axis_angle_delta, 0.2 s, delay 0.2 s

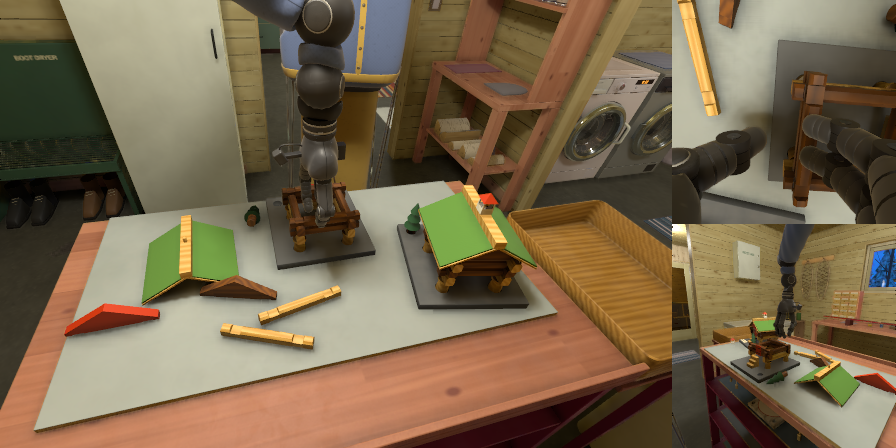R 728 -36 164, -2 0 -100, -95 -30 2, 29, tips 0 -27 177, 15 25 178, -15 25 179. Base. Camera 1296 -7 617, -76 1 -65, -2 100 5

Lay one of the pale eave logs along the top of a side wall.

position: 9.3 -2.0 -3.0; rotation: -0.01 -0.08 1.00 6.4; gripper: 3.0; thumb: 0.0 0.0 0.0; index: 0.0 0.0 0.0; middle: 0.0 0.0 0.0
base: 0.0 0.0 0.0
